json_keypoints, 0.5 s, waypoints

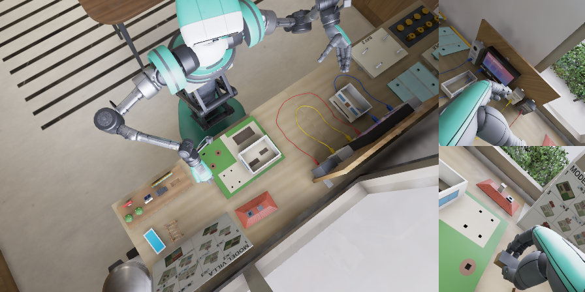R 470 -301 94, 1 0 -100, 100 2 1, 15, tips 15 31 124, 24 62 125, 6 61 125, -10 43 56, -22 42 51. L 445 313 426, 55 -72 -43, -67 -68 29, 96, tips 15 12 123, 21 -106 124, 4 -106 125, -13 -107 122, -28 -104 102. Base. Camera 640 -355 1261, -21 15 -97, 57 82 1
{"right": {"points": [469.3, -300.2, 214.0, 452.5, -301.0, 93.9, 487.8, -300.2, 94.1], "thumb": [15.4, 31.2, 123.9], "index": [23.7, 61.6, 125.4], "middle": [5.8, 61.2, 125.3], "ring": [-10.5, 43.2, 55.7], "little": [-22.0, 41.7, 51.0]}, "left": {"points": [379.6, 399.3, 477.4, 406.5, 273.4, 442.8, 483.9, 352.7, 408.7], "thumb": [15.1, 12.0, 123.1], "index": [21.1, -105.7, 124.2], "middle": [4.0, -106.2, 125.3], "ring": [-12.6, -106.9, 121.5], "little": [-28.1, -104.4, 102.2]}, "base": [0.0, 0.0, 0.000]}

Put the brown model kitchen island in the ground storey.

{"right": {"points": [512.9, -99.4, 253.2, 506.6, -101.4, 132.9, 526.8, -101.0, 133.5], "thumb": [16.3, 44.0, 120.4], "index": [22.6, 55.1, 123.5], "middle": [5.9, 53.6, 122.5], "ring": [-10.7, 43.5, 55.4], "little": [-21.4, 41.3, 51.8]}, "left": {"points": [379.9, 399.5, 477.2, 406.6, 273.6, 442.7, 484.1, 352.8, 408.6]}}
